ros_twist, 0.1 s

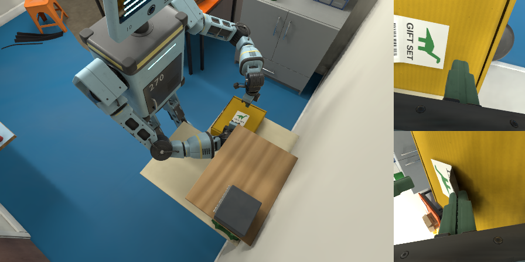R 427 139 849, -16 81 -56, 10 -55 -83, 0. L 420 265 887, 1 -1 -100, -4 100 -1, 0. Base. Camera 639 -453 1936, -30 35 -89, 80 59 -3

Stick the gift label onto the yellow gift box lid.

right_twist: {linear: {x: 0.000, y: 0.000, z: 0.000}, angular: {x: 0.00, y: 0.00, z: 0.00}}
right_gripper: {position: 0.000}
left_twist: {linear: {x: -0.001, y: -0.091, z: -0.084}, angular: {x: 0.00, y: 0.00, z: 0.00}}
left_gripper: {position: 0.000}
cmd_vel: {linear: {x: 0.000, y: 0.000}, angular: {z: 0.00}}
